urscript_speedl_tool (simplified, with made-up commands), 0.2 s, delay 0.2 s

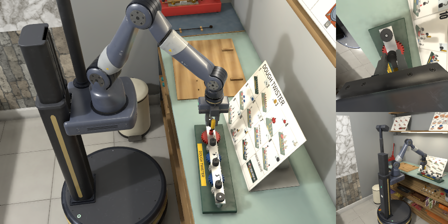R 149 1056 986, 0 100 0, 100 0 3, 24. Base. Camera 1162, -1 71 70, 100 2 0

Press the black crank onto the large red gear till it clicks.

speedl(in_tool([-0.005, 0.002, 0.002, -0.02, 0.00, 0.00]), a=5)
rq_move(255)
set_base([0.000, 0.000, 0.00])
